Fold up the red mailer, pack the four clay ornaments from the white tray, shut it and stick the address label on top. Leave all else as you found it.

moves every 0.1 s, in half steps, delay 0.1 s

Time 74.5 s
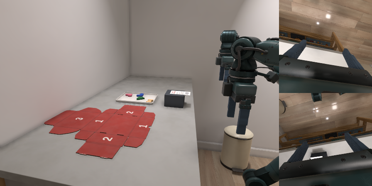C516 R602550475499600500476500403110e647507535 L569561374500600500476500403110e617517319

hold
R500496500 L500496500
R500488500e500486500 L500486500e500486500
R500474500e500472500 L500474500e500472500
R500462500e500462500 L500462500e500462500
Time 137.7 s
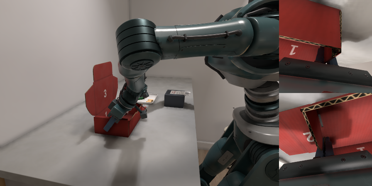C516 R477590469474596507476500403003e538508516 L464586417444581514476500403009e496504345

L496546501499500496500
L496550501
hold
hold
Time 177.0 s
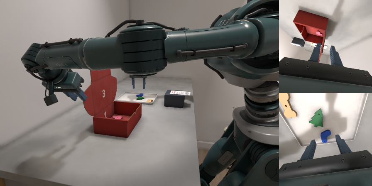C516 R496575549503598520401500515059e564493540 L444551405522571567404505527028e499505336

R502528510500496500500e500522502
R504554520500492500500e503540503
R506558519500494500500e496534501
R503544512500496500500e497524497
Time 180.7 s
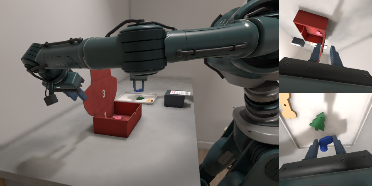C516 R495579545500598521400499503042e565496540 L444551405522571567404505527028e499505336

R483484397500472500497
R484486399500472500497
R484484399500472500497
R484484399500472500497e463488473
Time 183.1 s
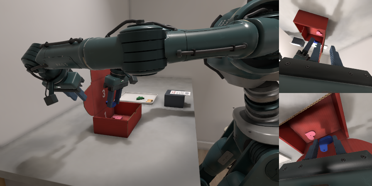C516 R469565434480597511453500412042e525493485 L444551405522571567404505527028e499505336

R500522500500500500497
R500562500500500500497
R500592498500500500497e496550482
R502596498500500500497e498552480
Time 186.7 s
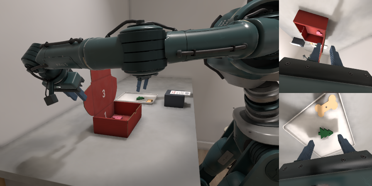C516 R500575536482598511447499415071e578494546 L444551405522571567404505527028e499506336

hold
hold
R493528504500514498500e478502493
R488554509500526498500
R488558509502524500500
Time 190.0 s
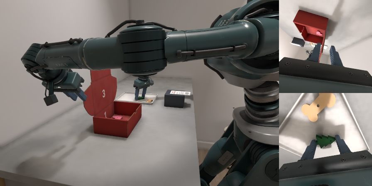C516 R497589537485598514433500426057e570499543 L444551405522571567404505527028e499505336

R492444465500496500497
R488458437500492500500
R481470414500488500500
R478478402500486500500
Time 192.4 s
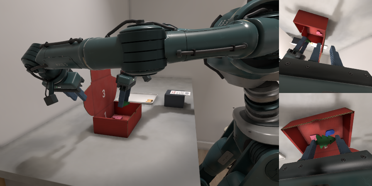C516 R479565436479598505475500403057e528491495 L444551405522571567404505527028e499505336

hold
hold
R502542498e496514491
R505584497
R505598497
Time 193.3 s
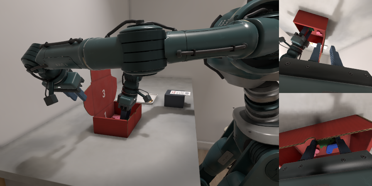C516 R480588436480598505474500403057e527503492 L444551405522571567404505527028e499505336

R500504500
hold
R500492500
R500454500e499464504
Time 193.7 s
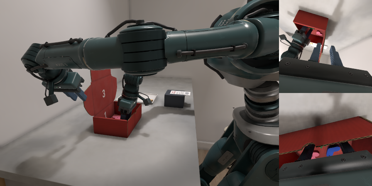C516 R480590436480598505474500403068e527505491 L444551405522571567404505527028e499505336

R498410500
R498390500
R502400508500496500497
R513442540498480502497
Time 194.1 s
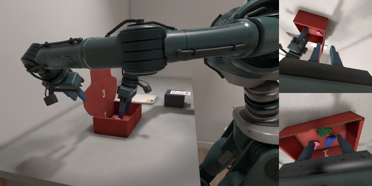C516 R480574436480598505474500403068e527495494 L444551405522571567404505527028e499505336

R527488574497464505497e538480588
R533506591495454507500
R533508593495452507497
R532510589497454507500
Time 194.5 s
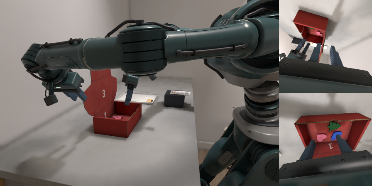C516 R485567449476597498498497400063e535489511 L444551405522571567404505527028e499505336

R534510589497454507497e575504586
R535510591497454507500e582506580
R533508593497454507497e588512574
R535510591495454507500e587510560
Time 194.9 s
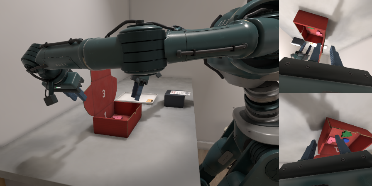C516 R492569469473595486533496406057e552491531 L444551405522571567404505527028e499505336

R535510591495452507497e590512554
R534506589497452507500
R535508593497452507497
R535510593497452507500
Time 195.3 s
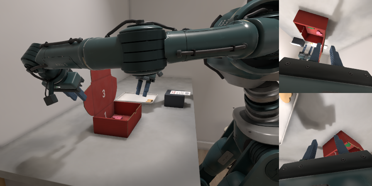C516 R499570487475594475560495420051e572494544 L444551405522571567404505527028e499505336

R535510593497452507497
R535508593498452509500
R536512588498454509497
R528524570499464506500
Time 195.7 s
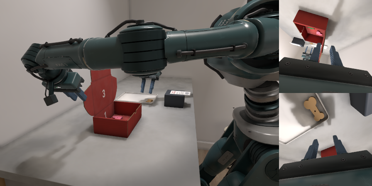C516 R507573510482591464587498450045e587498548 L444551405522571567404505527028e499505336

R518536545500476502497
R509548523500486500500e489508498
R504554507500494500497e481510496
R500534500
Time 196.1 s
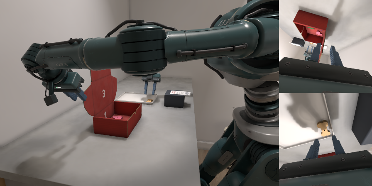C516 R512580521487590459595499469039e589501549 L444551405522571567404505527028e499506336

R500512500500500502497
hold
R500500500500500500497
hold
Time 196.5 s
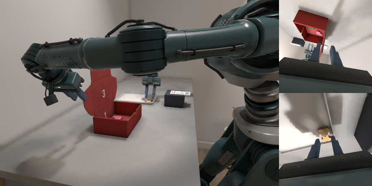C516 R512585521487590459595500469033e587502548 L444551405522571567404505527028e499505336

R500500500502500500497
R498502502
R497504503
R498508502
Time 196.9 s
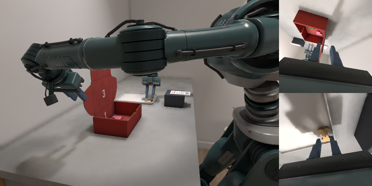C516 R512585521487591460595500469027e587502548 L444551405522571567404505527028e499505336

R500510502
R500512500
R500510500
R500510500
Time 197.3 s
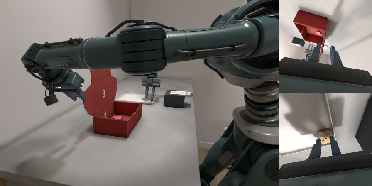C516 R512587521487591460595500469027e586503548 L444551405522571567404505527028e499505336

R500508500
hold
R500502500
hold
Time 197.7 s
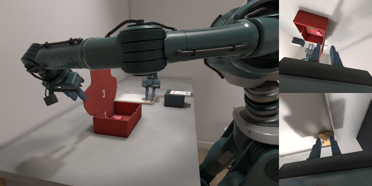C516 R512589521487591460595500469027e586504548 L444551405522571567404505527028e499505336

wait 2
R500502500500500500497
R500502500500500500497
R500500500500500500497
hold
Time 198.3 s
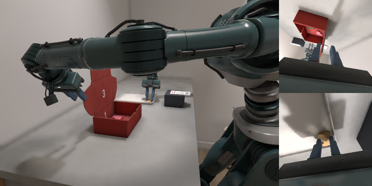C516 R512589521487591460595500469024e586504548 L444551405522571567404505527028e499505336

R500500500500500500497
hold
R500500500500500500497
hold
R500500500500500500497
R500500500500500500497
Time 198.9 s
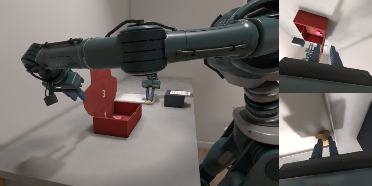C516 R512589521487591460595500469018e586504548 L444551405522571567404505527028e499505336

R500500500500500500497
R500500500500500500497
R500500500500500500497
R500496500500500500497
R496474501500500500497
R493450497500502500497
R487446480500512500497
R479456462500526498497
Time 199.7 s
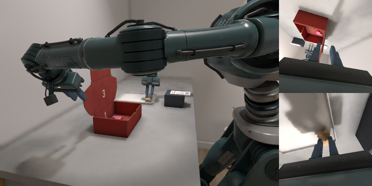C516 R511583521487591460595500469018e587502548 L444551405522571567404505527028e499505336

R472468441500538498497e490480500
R466478422500548498500e479480497
R467482415500552498500e470480492
R467482415500552498500
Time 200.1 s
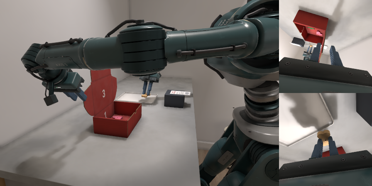C516 R505576509478591465583499444018e585498548 L444551405522571567404505527028e499505336

R467482417500554498500
R467484417500554498500
R467484417500554498500
R467482417500554498500
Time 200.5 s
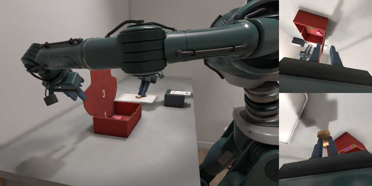C516 R498572491467592477555499417018e573495544 L444551405522571567404505527028e499505336

R469484419500554498500
R470484421500554498500e410490438
R470484421499554496500
R469482419502554498500
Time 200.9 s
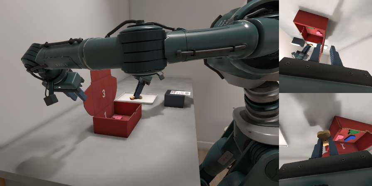C516 R491568472462592492518499402018e555493534 L444551405522571567404505527028e499506336

R471484418502554498500
R473484424500550498500e431496411
R484490454500530498500
hold
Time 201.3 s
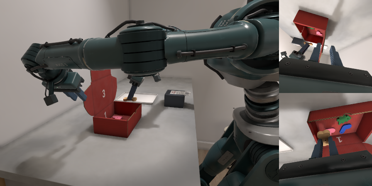C516 R485565455463593508478500402018e537492515 L444551405522571567404505527028e499505336

R500500502498500500497
R500500502498500500497
R500500500500500500497
R500500500500500500497
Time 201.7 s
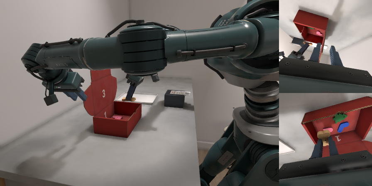C516 R484564453464593509474500403018e536492513 L444551405522571567404505527028e499505336

R500500500500500500497
R500500500500500500497
R500500500500500500497
R500508500500500500497
R500542500500500500497
R500580498500500500497
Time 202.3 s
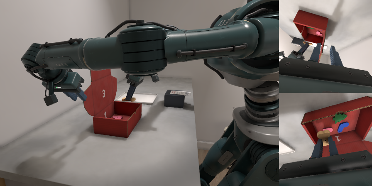C516 R484565453464593510474500403018e536492513 L444551405522571567404505527028e499505336

R500596498500500500497e490552484
R500590500500500500497e493546485
R500564500500500500497
R502538500500500500510
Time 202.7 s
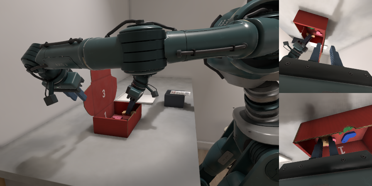C516 R484581453464593510474500403018e534502510 L444551405522571567404505527028e499505336

R500518500
hold
hold
R500492500
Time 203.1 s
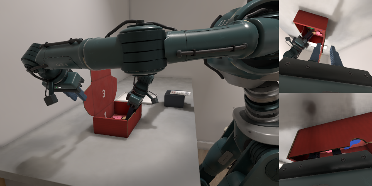C516 R484589453464593510474500403028e533506509 L444551405522571567404505527028e499505336

R500452500
R500410500e506444517
R500392500e507434515
R499398506500496502500e515444523
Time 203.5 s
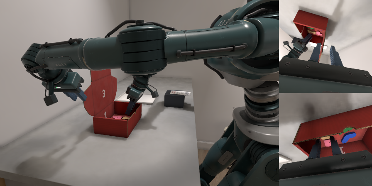C516 R484579453464593510474500403028e534500511 L444551405522571567404505527028e499505336

R498434537495476507500e542462558
R499470568492454510500
R498482584490444512500
R498484582491444514500
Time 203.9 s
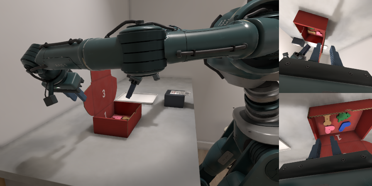C516 R484563460459591500492496400028e543491523 L444551405522571567404505527028e499505336

R492480574491444514500
R487478562490446512500
R480472556492446512500
R476470548493446514500
